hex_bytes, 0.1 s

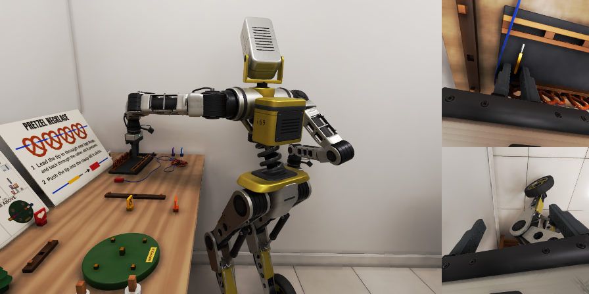R 398 547 1194, 2 100 1, 27 0 -96, 110. L -432 403 1210, 0 100 0, -6 0 -100, 18. Base. Camera 1208, 1 27 96, 100 -4 0

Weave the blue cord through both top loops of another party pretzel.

8008008008008008000007FB7FE8038007FF80AFFF800800800
